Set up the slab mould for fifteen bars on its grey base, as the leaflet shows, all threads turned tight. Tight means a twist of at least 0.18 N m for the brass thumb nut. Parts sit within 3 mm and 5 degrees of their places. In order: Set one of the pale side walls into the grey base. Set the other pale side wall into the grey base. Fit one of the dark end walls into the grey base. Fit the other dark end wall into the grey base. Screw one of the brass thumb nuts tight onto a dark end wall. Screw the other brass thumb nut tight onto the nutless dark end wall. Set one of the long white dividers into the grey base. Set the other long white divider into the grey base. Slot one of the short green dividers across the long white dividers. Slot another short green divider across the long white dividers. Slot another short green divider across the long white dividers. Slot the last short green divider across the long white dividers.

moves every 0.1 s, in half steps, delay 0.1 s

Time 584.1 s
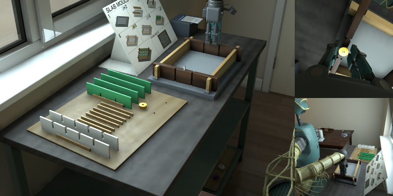C531 R566664643500600501470501405034e656586720

R498500499500398500500
R501498498498398499500e500504500
R501498498498398499500
R500500500500398500500
R500500500500398500500
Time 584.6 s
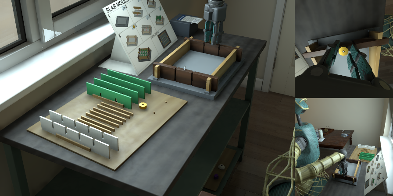C531 R566664643500600501562500422034e656585720

R501500498498398499500e500504500
R500500497498398499500
R498500499500398500500
R500498500500398500500
R500498500498398499500
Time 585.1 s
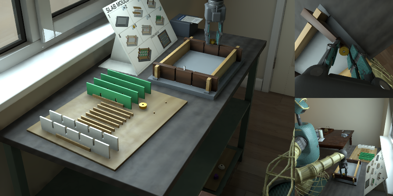C531 R566664643500600501600500508034e656585720

R500500500498398499500e500504500
R498500499499398502500
R501500498499398502500
R501498498500398500500
R500498497500398500496e500502500
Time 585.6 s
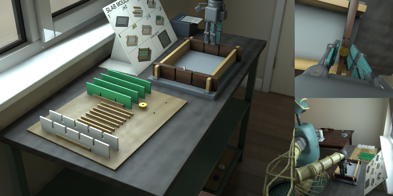C531 R566664643500600500558500582034e657585720

R498500499500398500500
R500500500500402500500
R501498498500434500500
R500498497501474498500
hold
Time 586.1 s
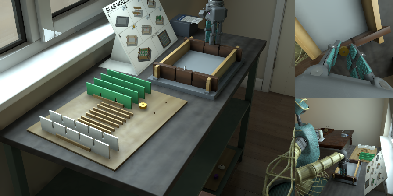C531 R566664643500600501469499595030e656585720

R500500500500500500500
hold
R501500498500504500490
R500500497500534500500
R498500499500574500500e500506500
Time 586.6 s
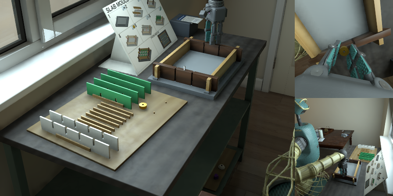C531 R566664643500600501465499594029e656584720

R500498497500594500500
R500498497500600500500
R500498497502600501500
R500498497502600501490e500504500
R500498497502600501500
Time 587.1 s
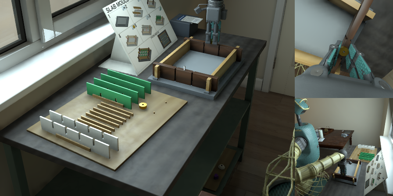C531 R566664643500600501545499589025e656585720

R500498497500600500500
R500498497500600500500
R500498497502598501500e502504501
R500498497502598501500
R500498497500600500500
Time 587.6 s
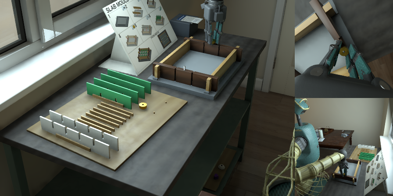C531 R566664643500600501599500515024e656585720

R500498497500600500500
R500498497502600501500
R500498497502600501500e502506501
R500498497502598501500
R500498497502598501500
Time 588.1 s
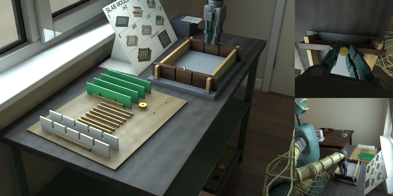C531 R566664643500600501569501428024e656586720

R500498497502600501500
R500498497502600501500
R500498497503598500500e500504503
R500498497503598500500
R500498497503600500500
